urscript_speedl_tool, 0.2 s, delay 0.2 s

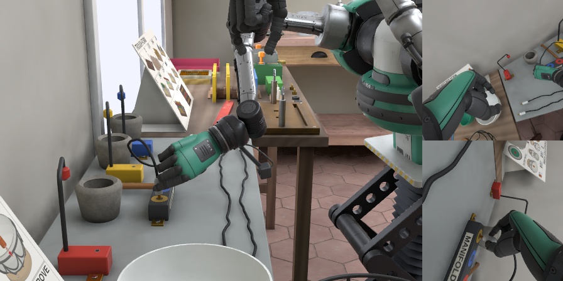R -102 425 1047, -75 58 34, -41 0 -91, 2, tips 16 35 124, 16 59 125, 7 45 64, -10 43 57, -22 42 52. L 67 124 861, 0 100 0, 99 0 11, 15, tips 15 -26 125, 15 -68 125, 6 -44 75, -10 -40 66, -21 -39 59. Base. Camera 1343, 0 30 95, 100 1 0

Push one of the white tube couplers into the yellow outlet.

speedl(in_tool([0.024, -0.009, 0.017, 0.00, 0.00, 0.00]), a=5) # right
rq_move(255) # right
set_thumb([0.006, 0.061, -0.040]) # right
set_index([0.010, -0.056, -0.040]) # right
set_middle([0.000, 0.000, 0.000]) # right
set_ring([0.000, 0.000, 0.000]) # right
set_little([0.000, 0.000, 0.000]) # right
speedl(in_tool([0.000, 0.000, 0.000, 0.00, 0.00, 0.00]), a=5) # left
rq_move(217) # left
set_thumb([0.000, 0.000, 0.000]) # left
set_index([0.000, 0.000, 0.000]) # left
set_middle([0.000, 0.000, 0.000]) # left
set_ring([0.000, 0.000, 0.000]) # left
set_little([0.000, 0.000, 0.000]) # left
set_base([0.000, 0.000, 0.00])
